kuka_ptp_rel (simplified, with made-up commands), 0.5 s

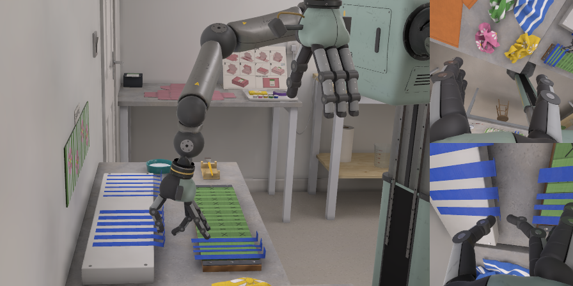R joints 82 10 -120 68 -56 -8 -11, 618 -92 87, 20 -6 -98, -93 30 -21, 19, tips 0 -19 145, 23 102 129, 0 17 146, -23 98 133. L joints -31 144 27 82 -78 45 -155, 548 426 527, 0 0 -100, 0 -100 0, 126, tips 0 76 145, 23 -74 147, 0 -74 147, -23 -74 147. Torso joints 867. Base. Camera 1093 1246 720, -39 -88 -27, -92 40 3

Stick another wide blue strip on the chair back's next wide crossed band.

R: PTP_REL {A1 -1.54, A2 -1.69, A3 -0.62, A4 -4.39, A5 1.27, A6 0.79, A7 -1.77}
R: SET_ring({ring_x 0.0, ring_y -1.0, ring_z 1.0})
L: PTP_REL {A1 -0.01, A2 -0.05, A3 -0.03, A4 -0.02, A5 0.02, A6 -0.01, A7 -0.05}
